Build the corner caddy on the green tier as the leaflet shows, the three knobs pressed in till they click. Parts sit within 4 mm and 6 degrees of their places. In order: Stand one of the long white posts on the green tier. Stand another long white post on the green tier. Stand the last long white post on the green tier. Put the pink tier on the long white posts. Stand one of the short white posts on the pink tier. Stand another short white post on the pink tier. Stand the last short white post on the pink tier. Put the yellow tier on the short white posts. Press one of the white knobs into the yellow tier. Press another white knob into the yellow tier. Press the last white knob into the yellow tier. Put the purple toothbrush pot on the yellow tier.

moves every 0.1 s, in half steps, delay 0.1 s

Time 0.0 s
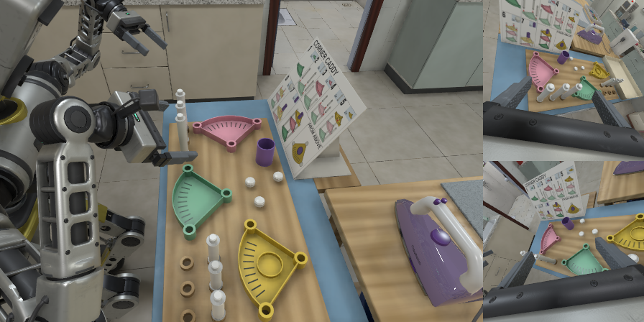C546 R474598363554557562553534422110e446619279 L442608463577553465478471407110e366638506

hold
B500500495
B500500483
B500500472
R500500498 B500500473
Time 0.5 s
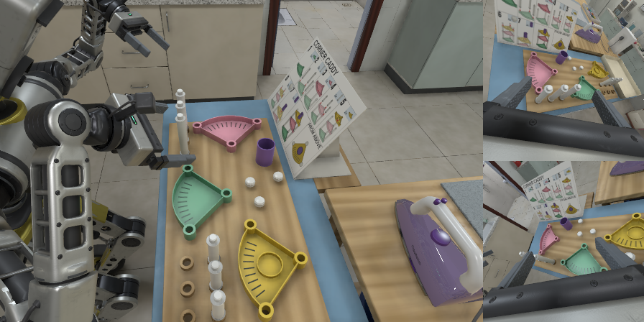C546 R473598360556557560550534421110e444619277 L445608460576553463475471408110e368638506

B500500485
hold
hold
hold
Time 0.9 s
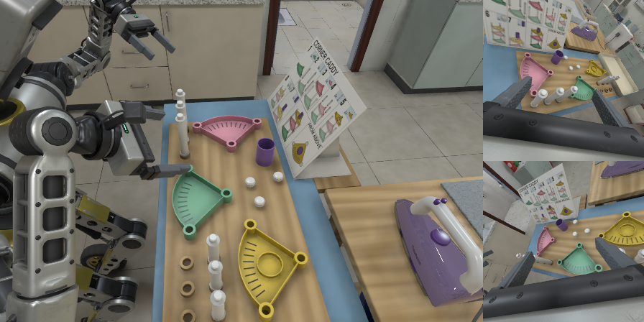C546 R473598356558557558547534419110e439619273 L448608457575553460471471409110e375638506

hold
R509502480494508504500 L518508491496506496495
R518504457488516509500 L541518480492514492485
R525504439483522513500 L564530465487520487500
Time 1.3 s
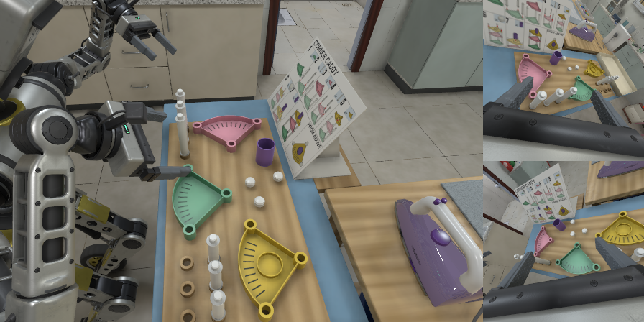C546 R474599353559560554543533416110e439618273 L451609456575551457468471410095e375639506

R527506431479524515500 L574538451485524485491
R530506425477526517500e485464487 L577544440485526483500
R528504425477528515500e477454483 L567540431489526483490
R521502439481522511500e479462485 L537520438494520492500
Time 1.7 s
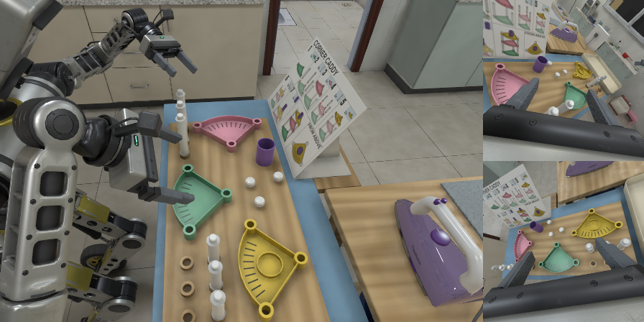C546 R480600338559573533524523406110e437612271 L466618445570538439449466421076e376641505

R516502455486516509500e486474491 L508500450500514502500
R514502463490514510500e490478496 L494492460502512506500
R512502463490514508500e488476495 L490490461504510508491
R516502455486518509500e488474495 L472474467507506514500e542484498
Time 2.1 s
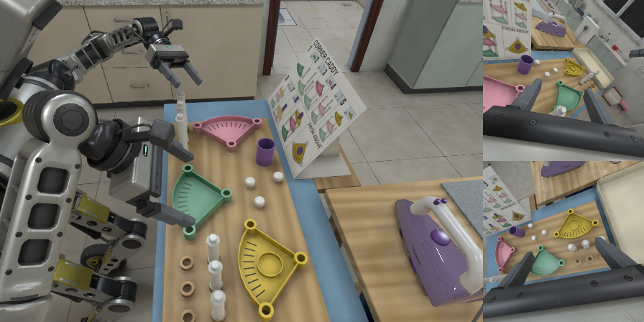C546 R483600328557580518510515402110e433606269 L468618435562539432442465427067e380631507

R521504441481522513500e488468497 L447454474513500525490e566496491
R521502441481522513500e488468499 L431444481517490529500e585498484
R516502449486518509500e488472499 L425444484517484527491e601486473
R511502469492512506500e492482500 L429452479517478525500e608466467
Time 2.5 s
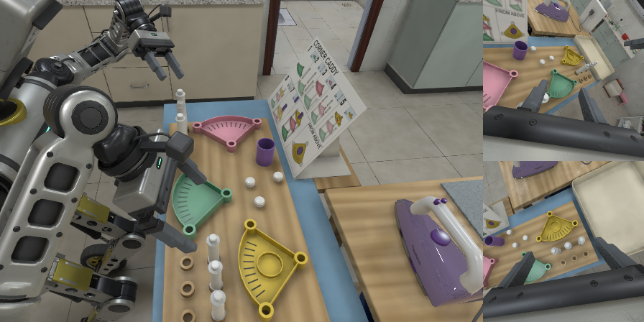C546 R487601317551586500495503400110e430599269 L457609429556555438450463422048e392629506

L437458469515476521500e600436463
R500500498 L448464456515476517500
L455476438517474517500
L465492428519472515500
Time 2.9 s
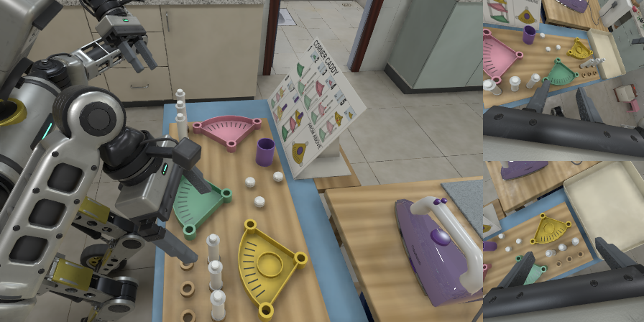C546 R488601314550587496491500400110e429597269 L444601422557569455470467411048e413617498

L481510429520470511500e551390430
L501526442518470509500e523404443
L516538459516468509500e508424454
L529548477514468509500e502446466
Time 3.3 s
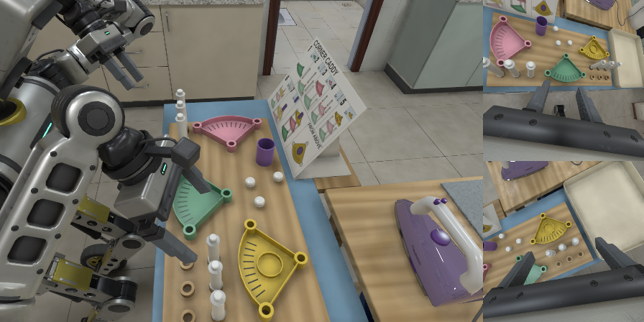C546 R488601314550587496491500400110e429597268 L442604408558579479493479402048e425595484

L540554498512466509500e495462480
L545558516512466509500e488470493
L548562534510466510500e486486505
L546564550509466512500e487498513
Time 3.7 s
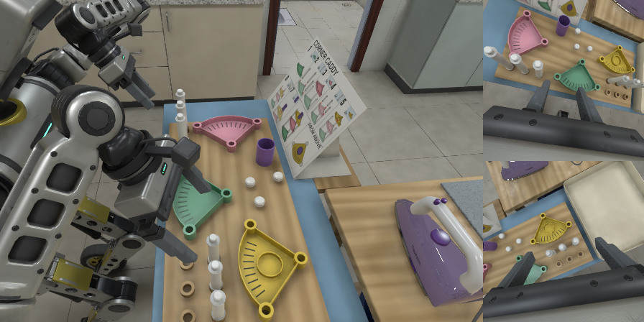C546 R488601314550587496491500400110e429597268 L450616409555584502519489402048e425585478

L539566564507468514500e487510521
L529560565507472514500e489518526
L517548555505478512500
L508530536504486508500
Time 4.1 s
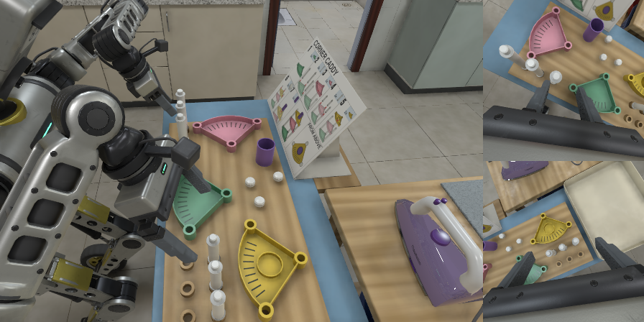C546 R488601314550587496491500400110e429597268 L458629422544588518541498409048e422586482

L501512516502494504500
hold
L500498500
hold
L502514500
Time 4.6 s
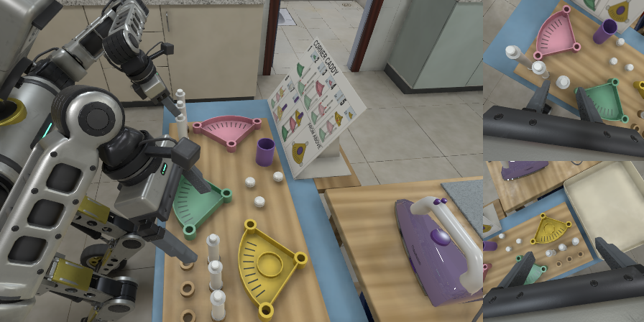C546 R488601314550587496491500400110e429597268 L458631425540589521545500411048e422589484

L506542502
L510572504500498500500
L514592507
L516592507
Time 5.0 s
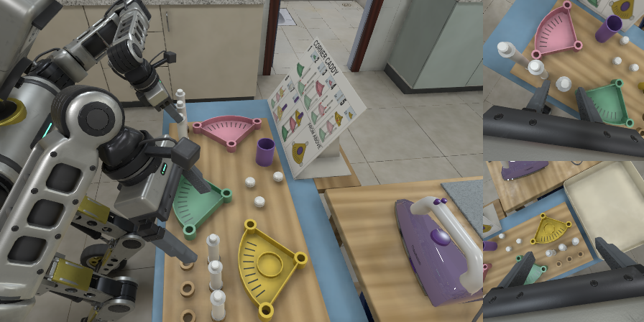C546 R488601314550587496491500400110e429597268 L459640425540589521546500411048e423593485

L514576507
L508552504e506520500
L504524502
hold
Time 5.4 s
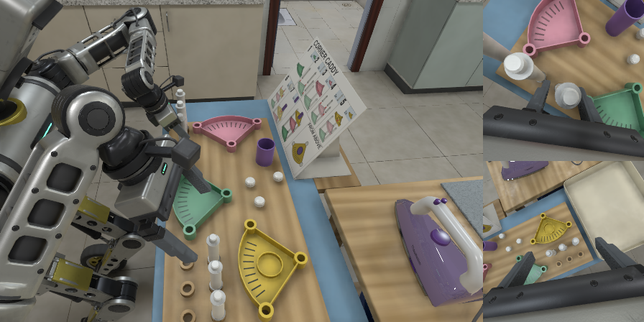C546 R488601314550587496491500400110e429597268 L462656427540589521546500411048e426601486

L500500500
L500500500500500500460
L500500500502500500460
L500500500502500500460
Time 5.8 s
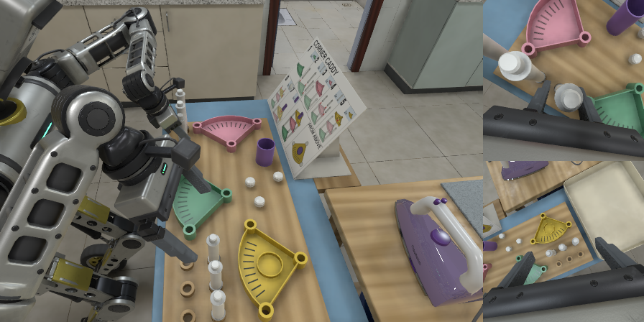C546 R488601314550587496491500400110e429597268 L462657427540589521546500411030e426601486

L500500500500500500490
L500500500500500500490
L500500500500500500490
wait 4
L500474498
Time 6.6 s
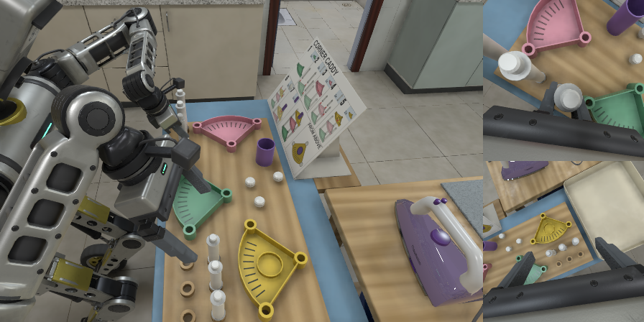C546 R488601314550587496491500400110e429597268 L462657427540589521546500411024e426601485

L500448496500502500500
L503436486500506500500
L507440472500512500500
L512448453500520500500
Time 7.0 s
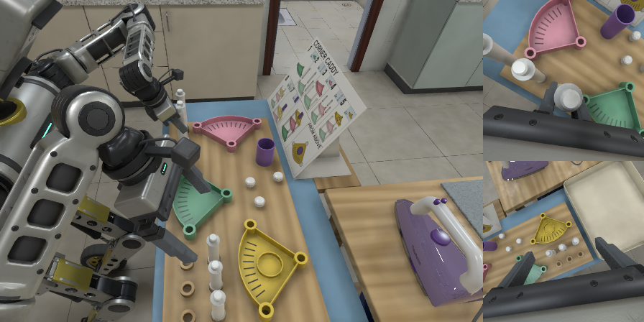C546 R488601314550587496491500400110e429597268 L463648426541589520544500410024e425597485

L515458435500528500500
L516468419500534500500e528476451
L518476409500536500500e531478445
L519484403498536500500
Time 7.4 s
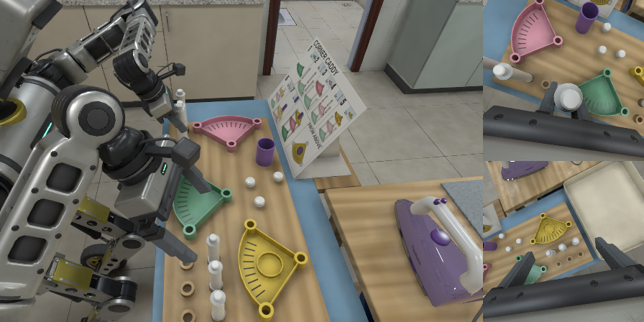C546 R488601314550587496491500400110e429597268 L465639413543589513526501404024e430592477

L517494401498536500500
L517502397498536498500
L517508395498536498500
L517512397500536500500
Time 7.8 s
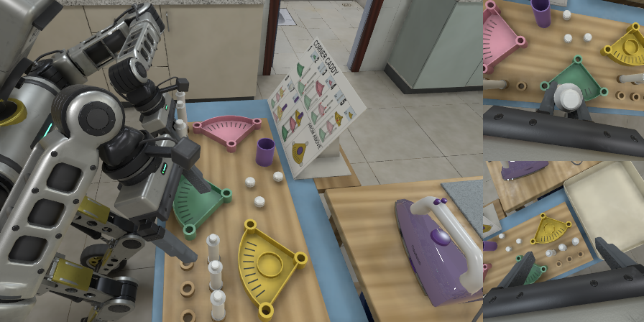C546 R488601314550587496491500400110e429597269 L469637391545589500500500400024e438590463

L517512399500536500500
L515514403498536500500
L512516406498534500500
L512522416498532500500e513512443
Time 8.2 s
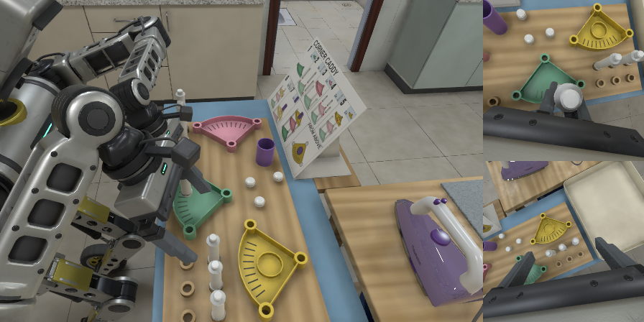C546 R488601314550587496491500400110e429597269 L473639370544589489474501403024e444593448

L509528428500528498500e510516452
L506534452500520498500e509522468
L505534474498512500500
L502522490
